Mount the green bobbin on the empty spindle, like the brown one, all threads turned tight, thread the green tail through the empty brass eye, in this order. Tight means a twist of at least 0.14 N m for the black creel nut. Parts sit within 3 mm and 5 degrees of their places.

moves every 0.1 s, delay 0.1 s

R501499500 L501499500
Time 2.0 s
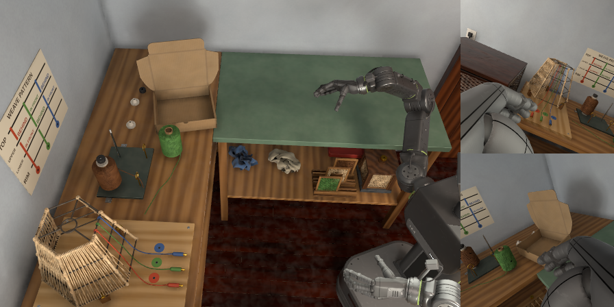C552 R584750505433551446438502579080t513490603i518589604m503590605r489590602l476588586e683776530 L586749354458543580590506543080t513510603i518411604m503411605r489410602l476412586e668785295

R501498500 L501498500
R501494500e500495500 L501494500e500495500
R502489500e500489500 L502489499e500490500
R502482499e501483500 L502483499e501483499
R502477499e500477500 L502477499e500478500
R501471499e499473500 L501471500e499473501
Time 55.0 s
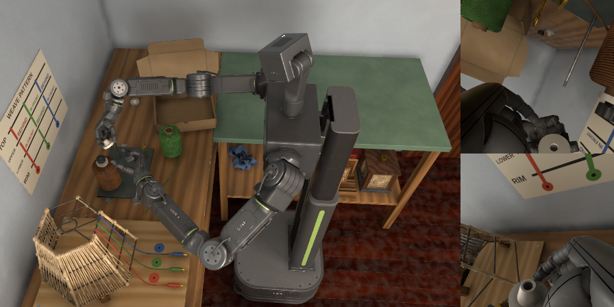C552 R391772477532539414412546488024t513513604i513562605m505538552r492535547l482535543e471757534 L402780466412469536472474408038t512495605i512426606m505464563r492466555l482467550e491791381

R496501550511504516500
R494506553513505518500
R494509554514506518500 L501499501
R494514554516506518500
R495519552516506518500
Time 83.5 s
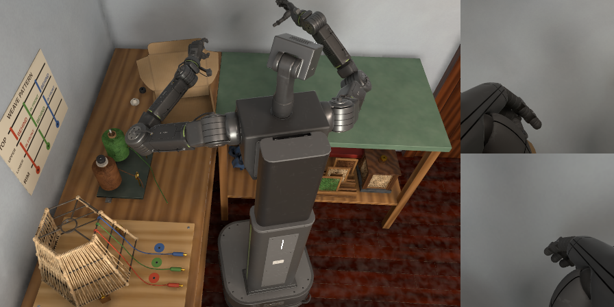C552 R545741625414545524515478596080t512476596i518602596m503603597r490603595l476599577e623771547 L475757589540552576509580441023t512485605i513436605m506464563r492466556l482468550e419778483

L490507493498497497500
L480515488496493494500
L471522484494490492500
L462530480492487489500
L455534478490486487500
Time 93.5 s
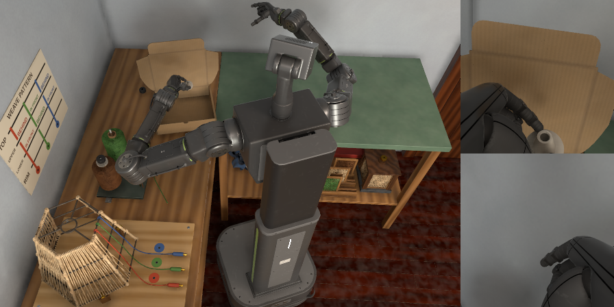C552 R515742622411545507497478597061t513489603i513589604m505536562r492533556l482532550e606771560 L449784559558561555556519420016t513480604i513441605m506463555r491464548l482466544e418776444

B497496575
B497496579
B496496581
B496496582
B496496580
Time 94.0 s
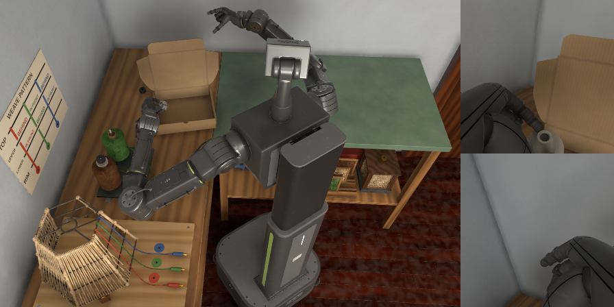C552 R476742608412545484472478593061t513489603i513589604m505536562r492533556l482532550e583771571 L428784530542561568575519437016t513480604i513441605m506463555r491464548l482466544e426775415

B497496577
B497496572
B497496566
B497497558
B498498549
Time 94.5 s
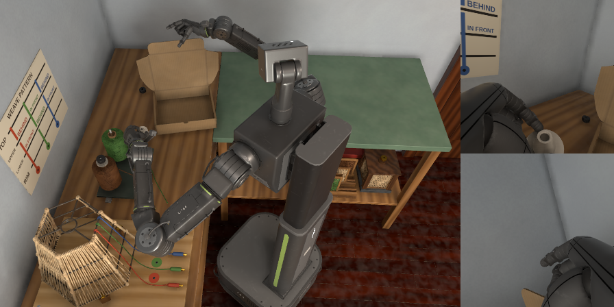C552 R438742582420545460447478582061t513489603i513589604m505536562r492533556l482532550e548771577 L414784494521561577590519460016t513480604i513441605m506463555r491464548l482466544e447776380

B498498539
B498498528
B499499517
hold
hold
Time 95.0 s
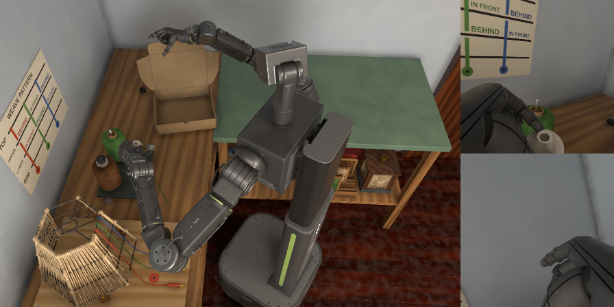C552 R428741572424545453439478576061t513489603i513589604m505536562r492533556l482532550e538771577 L412784482514561578593519469016t513480604i513441605m506463555r491464548l482466544e455776371

hold
hold
hold
R502501495499499502500t500507502i500493502 L502497500501500498500
R502503490497498504500t500512502i500487502 L503495501503500496500
R502507481494496507500t500515501i500485501 L504490502505500492500
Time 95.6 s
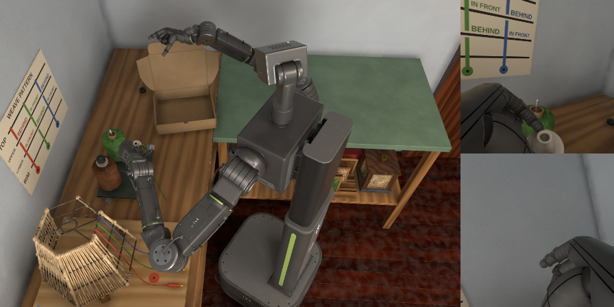C552 R428742571424544452439477576055t513493604i513585605m505536562r492533556l482532550e538771576 L412783482514560579593518469016t513480604i513441605m506463555r491464548l482466544e455776371

R502511473491495510500t500503500i500498500r500500499 L506486503508500488500
R503514465488493513500t500508500i500493500m500500498r500500498l500500499 L507482505510500484500
R503516458486492516500t500500499i500497500m501500500r500500499l500501500 L508480506512499481500
R503518454485491517500t500502500 L508479507514500480500
R503518453485490518500i500499500m500500501 L509479507514500479500t500492498i500508498r500500501
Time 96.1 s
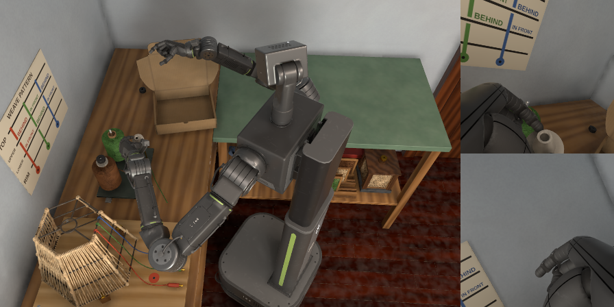C552 R429747556423520439436478574037t513504605i513572606m506536562r492533555l482533550e540786570 L415776484526543586596501471016t513480604i513441605m506463555r491464548l482466544e455776372

R503519453485490518500t500510500i500490500m500500499r500500499l500500499 L509480507514500479500t501490498i501510498m500500499r501500500
R503518453485490519500t500500499i500501500m499500500r500500501l500499500 L509481508514500479500t501492498i501508498r500500499l500499500
R503519453484491518500t500503500i500498500r500500501 L508482508515501480500t501490498i501510498
R503518452484491518500t500497500i500505500m500500501 L508483509515501480500t500492498i500508498m500499499
R503519452485490518500 L508484508514501479500t500492499i500507499
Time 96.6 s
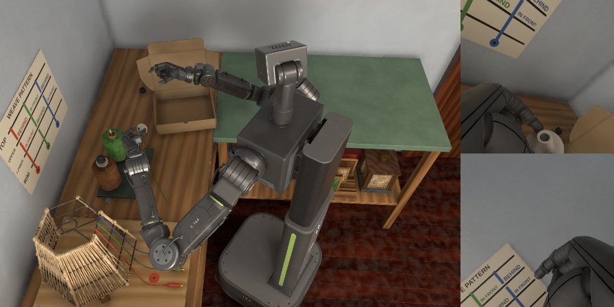C552 R429754536431486429432477570033t513507605i513569606m505536562r492533556l482532550e541802555 L418767488535515592592479468016t513480604i513441605m506463554r491464548l482465544e455780375

R502518452485490518500 L508485508514501479500m500500501r500500501
R502519452485490518500 L507486508514501479500l500501500
R502518452485491518500 L507487508515502480500
R501516452485491517500 L507488507515502480500
R500513454486491516500 L507490506514502480500
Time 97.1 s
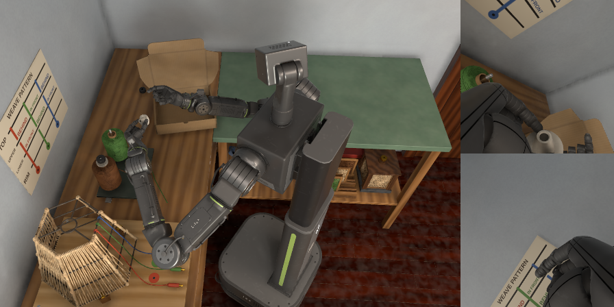C552 R430761516449455427429474566035t513506605i513572606m505536563r492533556l482532550e538807546 L421761491537485592582460460015t513480605i512441606m506463554r491464548l481466544e456786379

R499508459489493513500 L507491505514502479500
R498504465492494511500 L506491505514502479500
R498499475495496507500 L506492504514503480500
R498496483 L506493503515503480500
L506495502514503480500
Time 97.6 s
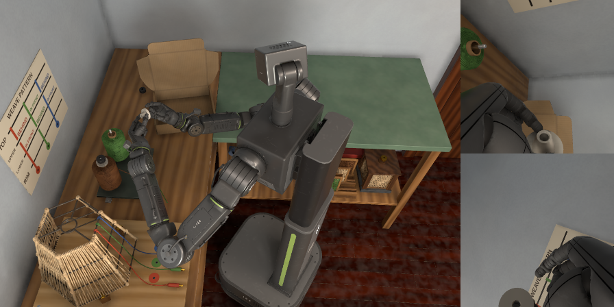C552 R429762503462440430428471563035t513506605i513572606m505536563r492533556l482532550e532808540 L422757493532459585568448449015t513480605i512441606m506463554r491464549l481466544e458792383

R500497496 L505495501514503480500
L505496499514503480500
L504497497514503480500
L504497496513503481500
L503498496512503483500
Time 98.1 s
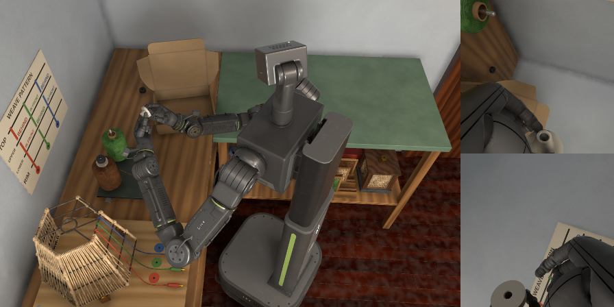C552 R429762501462440430428471563035t513506605i513572606m505536563r492533556l482532550e530808538 L424754492518433572547442434015t513480605i512441606m506463554r491464549l481466544e464800387

L503498497509502488500
L503499498506501492500
L502499499503501495500
hold
L501499500501500499500
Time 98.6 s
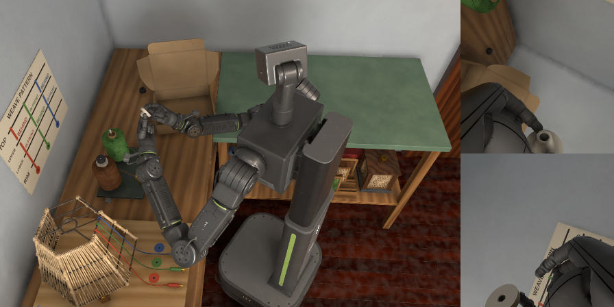C552 R429761501462440430428471563035t513506605i513572606m505536563r492533556l482532550e530808538 L424754491510425565539443428015t513480605i512441606m506463554r491464549l481466544e467804389

hold
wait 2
L502500500
R502499501
hold
R502499502
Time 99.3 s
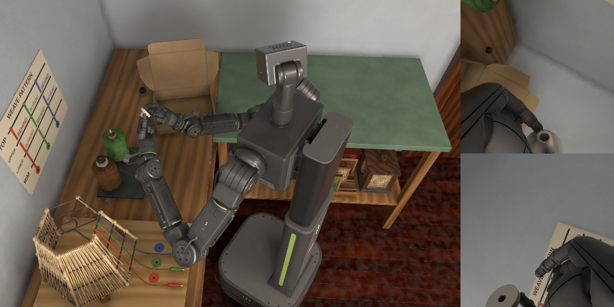C552 R429761501462440430428471563035t513506605i513572606m505536563r492533556l482532550e530808538 L424754491510425565539443428015t513480605i512441606m506463554r491464549l481466544e468804389

hold
hold
hold
R501497498
R500495496
R499490493
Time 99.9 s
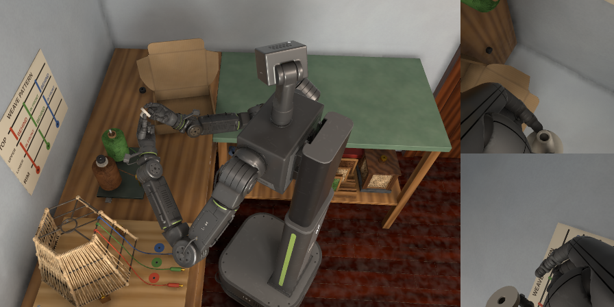C552 R429761501462440430428471563035t513506605i513572606m505536563r492533556l482532550e530808538 L424754491510425565539443428015t513480605i512441606m506463554r491464549l481466544e468804389

R497486491500500499500
R497484489
R496484488501500499500
R496486489
R497488490t500502500
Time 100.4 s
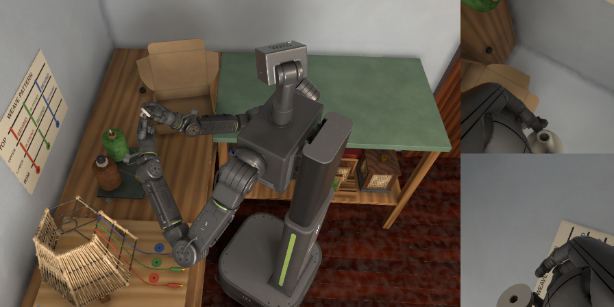C552 R427756497462441429428472563035t513506605i513572606m505536563r492533556l482532550e527808534 L424754490510425565539443428015t513480605i512441606m506463554r491464549l481466544e468804389

R498491492t500505500i500497500
R499494495
R500497497t500504500
R500498499t500504500i500497500
Ri500496500
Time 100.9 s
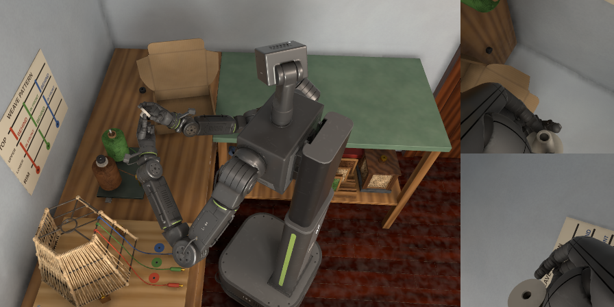C552 R426753494462441429428472563029t513511605i513569606m505536563r492533556l482532550e525808532 L424754490510425565539443428015t513480605i512441606m506463554r491464549l481466544e468804389

Rt500499500
Ri500494500
R502499500i500494500
Ri500493500
R502499499t500504500i500495499
Rt500510499i501490498m500500498r500501498l500501499
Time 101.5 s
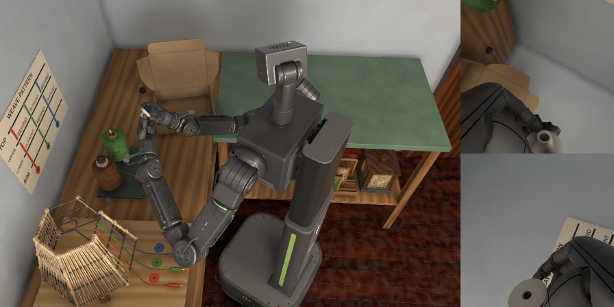C552 R426753494462441429428472563026t513510605i513563606m505536563r492533556l482532550e525808532 L424754490510425565539443428015t512480605i512441606m506463554r491464549l481466544e468804389

Rt501515498i502485496m500500497r500500497l501500498
Rt501515498i502484496l501500498
Rt501516497i502482495m500500497r500500498l501500498
Rm500500497r500500498l500500498 Lt501494498i502506498m500500501r500501501l501500501
Ri502483496r500500498l500500498 Lt501498499i501502499m500501504r500500502l501501502
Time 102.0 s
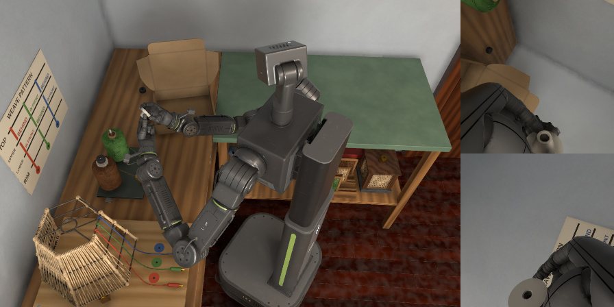C552 R426753494462441429428472563023t513513605i513561605m505536559r492534553l483533548e525808532 L424754490510425565539443428015t512480605i512441606m506463554r491464549l481466544e468804389

Rm500500497r500500498l500500498 Lt500503500i500497500m500500505r500501505l501501505
Lt500504500i499495500m500500505r500501503l500501503
Rm500500497r500500498l500501498 Lt500505500i500495500m499500504r500500502
Lt500503500r500500502l500500501
Lm500500502
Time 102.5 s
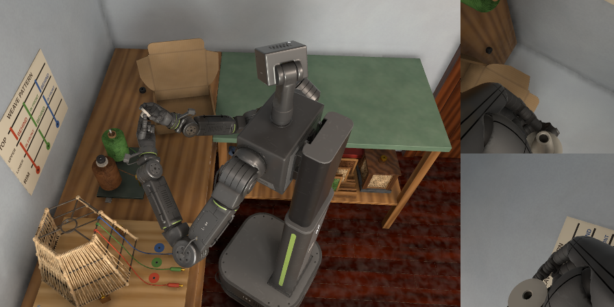C552 R426753494462441429428472563024t513512604i513561605m505536555r492533550l482533545e525808532 L424754490510425565539443428021t512484604i512437605m505463561r491465553l482467548e468804389

Rm500501499r500501499l500501499 Ll500500501
Ll500500501
Lr500501501l500500501
Rm500501499r499501499l500501499
hold
R502499501 L501501498
R503499503 L500505495
R506498506r500501499 L498509490
R509498509500500499500 L497514486
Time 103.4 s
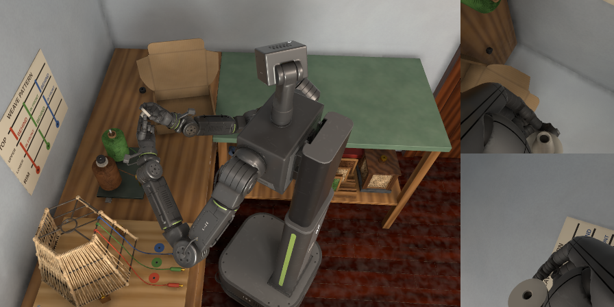C552 R426753494462441429428472563024t513512604i513561605m505538552r491535547l482535543e526808532 L423755489510425565539443428023t512485604i513436605m505463563r492466555l482467550e470805389

R510499513502500498500 L496517483
R508502517504501495500 L496518482
R502507518506502491500 L496515484
R494511518509503488500 L497512488
R486515516511503485500 L498507493
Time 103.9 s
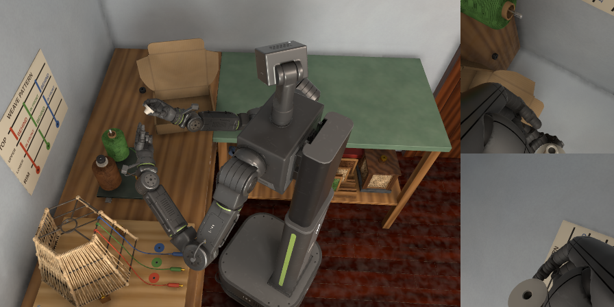C552 R428754500457447427426474562024t513512604i513561605m505538552r491536547l482535543e530809536 L421762483510425565539443428023t512485604i513436605m505463563r492466555l482467550e477809389

R481516515513503482500
R478518514514504481500 L500501499
R477519514515504480500
R477519514515504480500e488493501
R476518514515504480500
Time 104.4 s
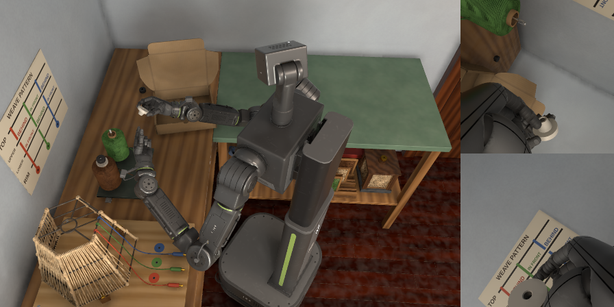C552 R419762505444472422424480562024t513512604i513561605m505538552r491536547l482535543e529808537 L420763481510425565539443428023t512485604i513436605m505463563r492466555l482467550e478810389

R476518513515504480500
R476518513515504480500
R476518513515504480500
R476518513515505480500
R476518513515505480500
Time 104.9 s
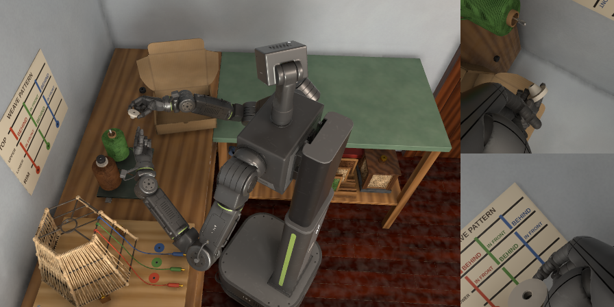C552 R407772511437509423423490563024t513512604i513561605m505538552r491536547l482535543e520801539 L420763481510425565539443428023t512485604i513436605m505463563r492466555l482467550e478810389

R475518513515505480500
R476517512514504481500
R479515511513503483500
R483512509511503486500
R488509507508503489500
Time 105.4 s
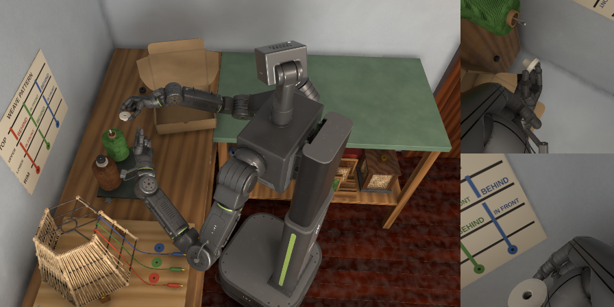C552 R398780516439538431424497565024t513512604i513561605m505538552r491536547l482535543e512793540 L420763481510424565539443428023t512485604i513436605m505463563r492466555l482467550e478810389

R493505504505502493500
hold
R500500501
hold
hold
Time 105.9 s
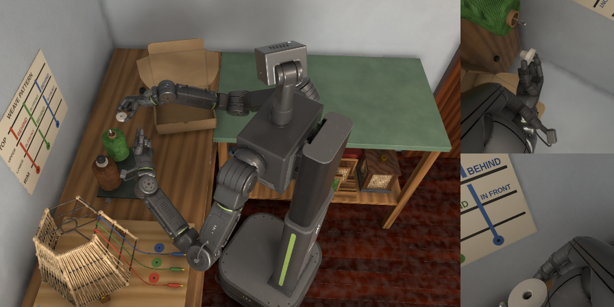C552 R394783518442550436426500567024t513512604i513561605m505538552r491536547l482535543e508788540 L420763481510425565539443428023t512485604i513436605m505463563r492466555l482467550e478810389

hold
hold
hold
L502500501
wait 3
R498499498
R494500494501500499500e493492498
R488500488e487485496
R482501484501500498500e483479494
R479501481501500498500e480474492
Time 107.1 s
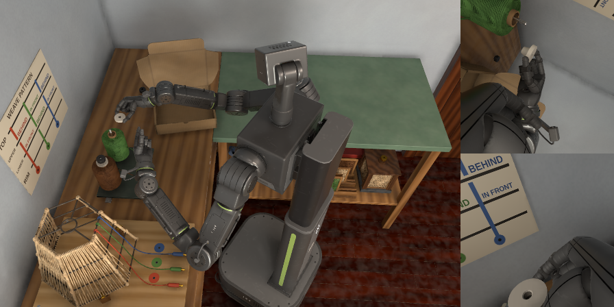C552 R392783516442550436426500567024t513512604i513561605m505538552r491536547l482535543e506787539 L420764481510425565539443428023t512485604i513436605m505463563r492466555l482467550e479810389

R478501481501500498500e479473489
R482500484501500498500e482476490
R487500488e486481491
R493501494e492487496
R498504497e496493499
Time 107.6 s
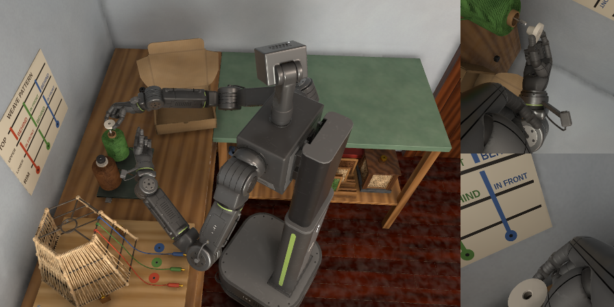C552 R383784509444553436426501567024t513512604i513561605m505538552r491536547l482535543e499777535 L420764481510424565539443428023t512485604i513436605m505463563r492466555l482467550e479810389

R500507500e499496502
R502511501e499499502
R502513500e500499502
R502514500e501500501
R502514500e500500501
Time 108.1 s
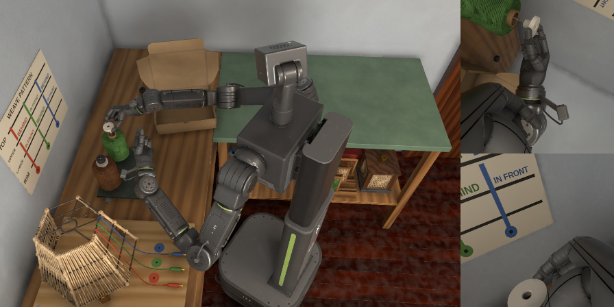C552 R382788508444553437426501567025t513512604i513561605m505538552r491536547l482535543e498775536 L420764481510425565539443428023t512485604i513436605m505463563r492466555l482467550e479810389

R502514501
R502514501e500499501
R501513500e499499499
R501510500e499496501
R502507500e499497501
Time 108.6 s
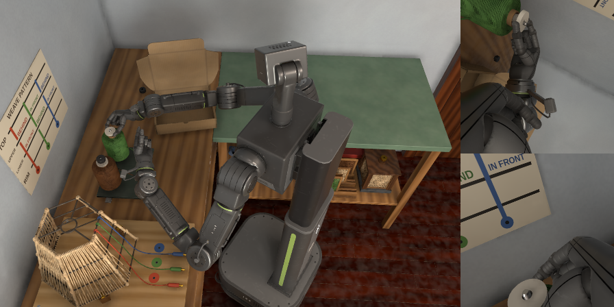C552 R382794508444553436426501567025t513512604i513560605m505538552r491536547l482535543e498776536 L420764481510425565539443428023t512485604i513436605m505463563r492466555l482467550e479810389

R502504501
hold
hold
hold
Rt500509499i501492499
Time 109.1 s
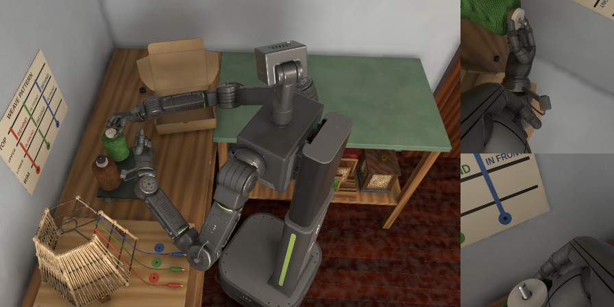C552 R382796508444553437426501567025t513511604i513561606m505538552r491536547l482535543e498775537 L420764481510424565539443428023t512485604i513436605m505463563r492466555l482467550e479810389

Rt500499500i500499500
Ri500501500e499496501
Rt500499500i500501500
Rt500499500i500502500
Rt500498500i500503500
Rt500492500i500511500m500499504r500500502l500498502
Rt500493500m500498506r500499503l500499502
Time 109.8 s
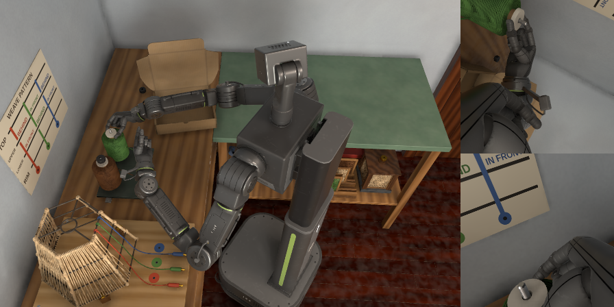C552 R382796508444553436426501567030t513508604i513564606m505538552r491536547l482535543e498774538 L420764481510424565539443428023t512485604i513436605m505463563r492466555l482467550e479810389

Rt500497500m500498506r500498506l501498505
Rt500502500m500500505l501499503
Rt500502500m500501504r500500503
Rr500500502l500500501
Rm500500502l500500501e498495502
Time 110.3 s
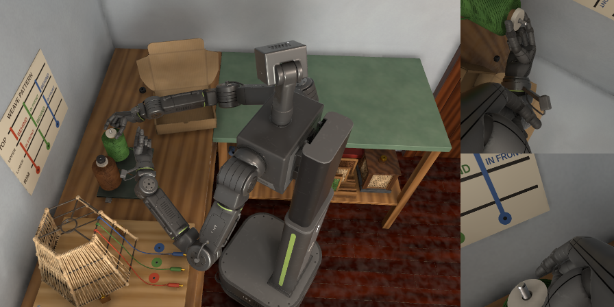C552 R382796508444553436426501567038t513505605i513573606m505537561r492534553l482533547e498774538 L420764481510425565539443428023t512485604i513436605m505463563r492466555l482467550e479810389

R503498501r500500502l500500501
R505495504l500500501e501492510
R509492508l500500501e504493515
R516490512501501500500l500500501e510496522
R525488516
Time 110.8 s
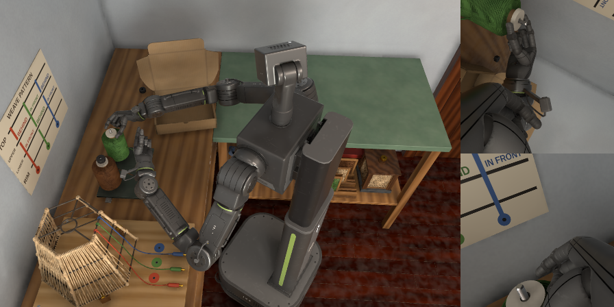C552 R384795510444553437426501567038t513505605i513573606m505537562r492534555l482533549e500772542 L420764481510425565539443428023t512485604i513436605m505463563r492466555l482467550e478810389

R536488518502501501500l501500501
R546488519502502502500
R554490518503502502500
R560491517504503502500
R564493516504503502500
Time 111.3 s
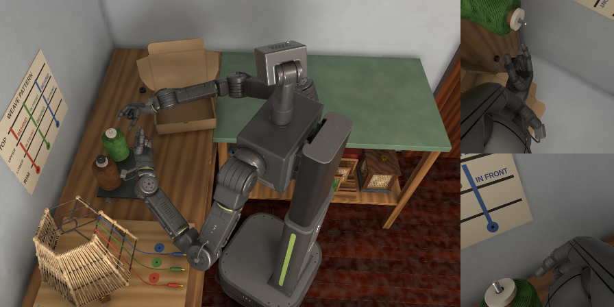C552 R397790517441554440428498569038t513505605i513573606m505537562r492534555l482533550e510776555 L420764481510425565539443428023t512485604i513436605m505463563r492466555l482467550e479810389

R565494515504503503500
R563495514504503503500
R557495512503502502500
R547496509502502501500
R535497506502501501500
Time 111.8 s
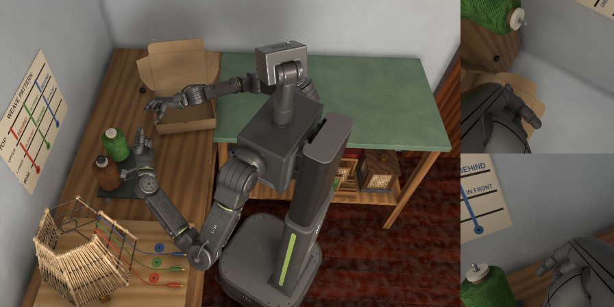C552 R425788524436555446432491572038t513505605i513573606m505537562r492534555l482533550e534783569 L421764482510425565539443428023t512485604i513436605m505463563r492466555l482467550e479810389

R523498504
hold
hold
R502500500
hold
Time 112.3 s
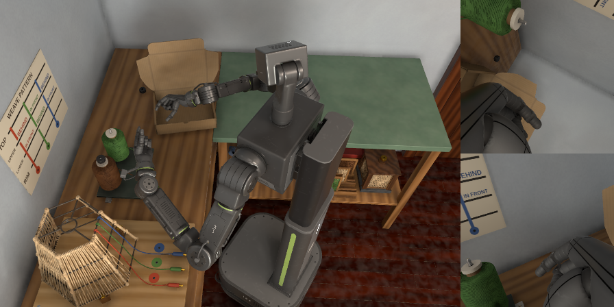C552 R432787525435555448432490573038t513505605i513573606m505537562r492534555l482533550e538783571 L420764482510425565539443428023t512485604i513436605m505463563r492466555l482467550e479810389

hold
B500500499
B500500492
B500500479
B500500464
B500500450
B500500439
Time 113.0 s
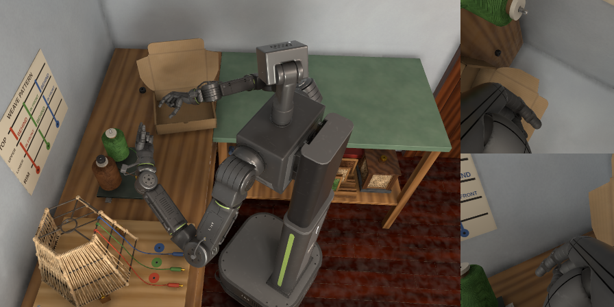C552 R436787531433556451436490576038t513505605i513573606m505537562r492534555l482533550e545783571 L422764488514425564535443425023t512485604i513436605m505463563r492466555l482467550e475810393

B500500431
B500500427
B500500426
B500500428
B500500434
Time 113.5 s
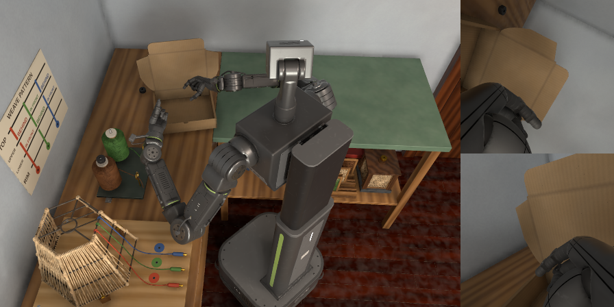C552 R458787557423555469457490590038t513505605i513573606m505537562r492534555l482533550e574783569 L434764519529425559515443419023t512485604i513436605m505463563r492466555l482467550e462810414

B500500443
B500500455
B500500469
B500500485
B501501491
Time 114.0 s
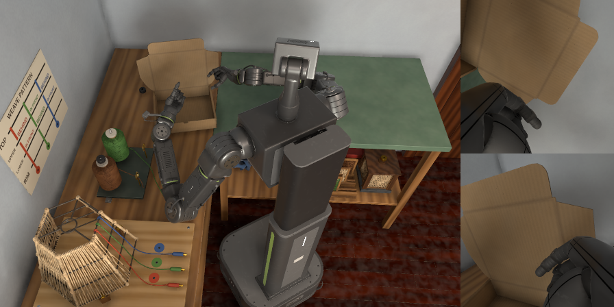C552 R480787573418555485475490596038t513505605i513573606m505537562r492534555l482533550e595783562 L449764540540425552500443418023t512485604i513436605m505463563r492466555l482467550e456810431

B502503485
B504505470
B507508455
B509510443
B510511434
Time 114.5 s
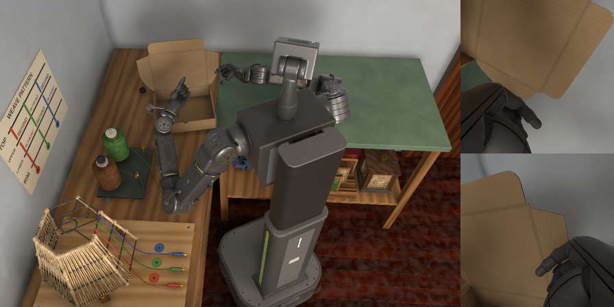C552 R488787579417555492483490598038t513505605i513573606m505537562r492534555l482533550e601783558 L454764548544425549493443418023t512485604i513436605m505463563r492466555l482467550e452810440

B510512428
B511513425
B511513425
B511512429
B509511436
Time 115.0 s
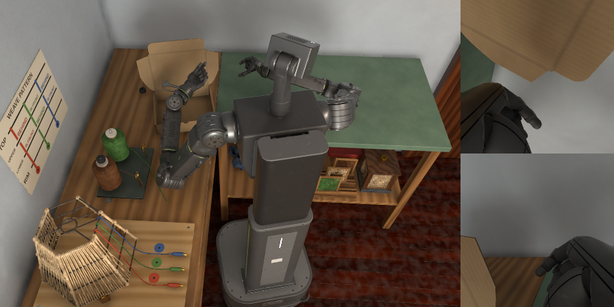C552 R516787594418555515512490599038t513505605i513573606m505537562r492534555l482533550e621783540 L475764575556424534470443424023t512485604i513436605m505463563r492466555l482467550e442810474

B508509445
B506507457
B504505471
B502503487
hold
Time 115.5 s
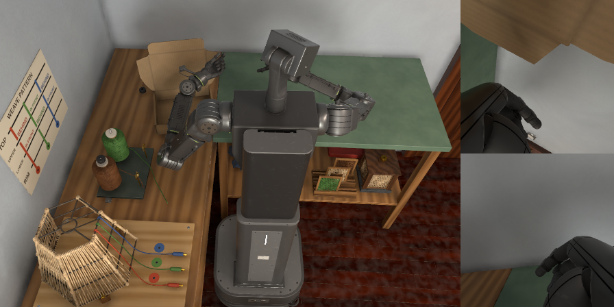C552 R533788599422555528527490596038t513505605i513573606m505537562r492534555l482533550e627783531 L490764586561425525458443429023t512485604i513436605m505463563r492466555l482467550e441810488

hold
hold
hold
L496499499500500502500t501502500i500498500
L489498498499499505500t501505500i500495500
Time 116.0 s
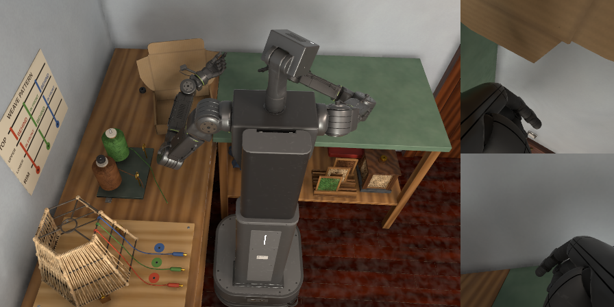C552 R534787599422555528527490596038t513505605i513573606m505537562r492534555l482533550e627783531 L490764586561425525458443430023t512485604i513436605m505463563r492466555l482467550e441810489

L479497496498499509500t500505500
L469496494497498513500
L460496493496498517500
L453496492496498520500
L447495492497498522500
